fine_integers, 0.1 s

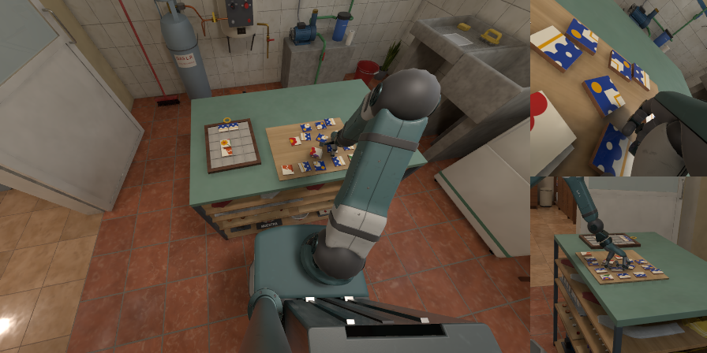R 577 -177 10, -2 -9 -100, 97 -23 0, 32, tips 16 14 109, 16 80 109, 7 43 74. Base. Camera 7 172 723, 50 -1 -87, -2 -100 0
57715,-17741,991,24142,19196,-1130,3204,1569,1431,10872,1558,7959,10935,654,4311,7441,0,0,0

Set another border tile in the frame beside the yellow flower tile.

57757,-17790,971,25812,17890,0,3193,1570,1431,10874,1556,7917,10949,655,4311,7453,3,0,-1
